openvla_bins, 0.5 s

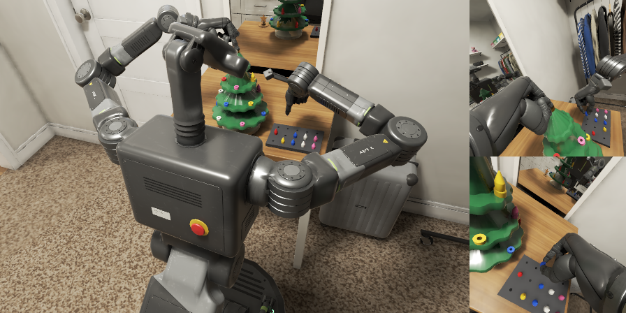R 188 -167 1122, -11 67 74, 28 -69 67, 1, tips 15 34 124, 16 55 126, 7 44 67, -9 40 58, -21 40 53. L 1 -352 1035, 62 65 44, -75 65 8, 0, tips 21 -44 80, 17 -50 125, 6 -44 74, -10 -40 66, -22 -39 60. Base. Camera 1596, -7 -71 -70

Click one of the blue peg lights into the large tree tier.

88 119 134 128 148 146 0 128 128 128 128 128 128 128 128 126 127 129 127 127 129 126 127 128 128 128 128 128 0 128 128 128 128 128 128 128 128 128 128 128 128 128 128 128 128 128 128
